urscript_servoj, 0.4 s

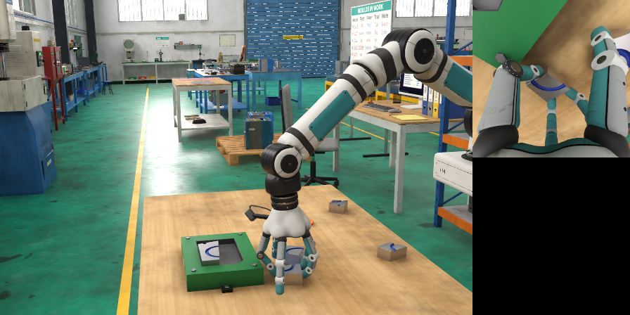R joints -16 52 76 3 56 -156, 660 183 26, -8 1 -100, -98 17 9, 53, tips 0 -35 146, 92 -30 144, 19 28 145, -19 28 146, -95 -31 143. Torso joints 669. Base. Camera 933 1227 520, -14 -97 -21, -99 15 -2
servoj([-0.2789, 0.9160, 1.3281, 0.0463, 0.9727, -2.7156])
rq_move(169)
set_thumb([0.000, -0.035, 0.146])
set_index([0.092, -0.030, 0.144])
set_middle([0.019, 0.028, 0.145])
set_ring([-0.019, 0.028, 0.146])
set_little([-0.095, -0.031, 0.143])
set_torso([0.669])
set_base([0.000, 0.000, 0.0000])

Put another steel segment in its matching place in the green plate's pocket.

servoj([-0.2794, 0.9018, 1.3292, 0.0459, 0.9865, -2.7056])
rq_move(193)
set_thumb([0.000, -0.018, 0.139])
set_index([0.089, -0.029, 0.145])
set_middle([0.015, 0.017, 0.141])
set_ring([-0.016, 0.015, 0.142])
set_little([-0.090, -0.029, 0.145])
set_base([0.000, 0.000, -0.0003])
